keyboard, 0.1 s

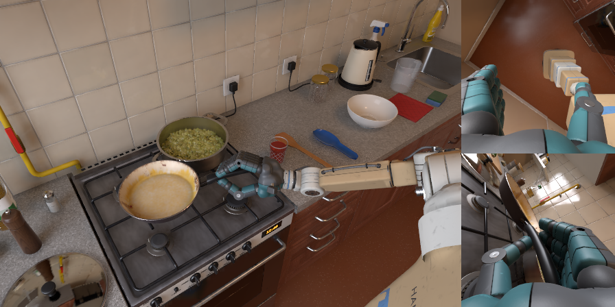R -14 731 723, -99 1 13, 6 -89 46, 11, tips 0 -25 179, 43 12 183, 14 12 183, -14 12 183, -43 12 183. L -23 419 -198, 0 100 0, 18 0 98, 156, tips 0 97 180, 43 -93 183, 14 -93 183, -14 -93 183, -43 -93 183. Camera 913, 0 67 74, 100 0 0

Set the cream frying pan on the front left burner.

R> d2 f6 s12 e1 x11
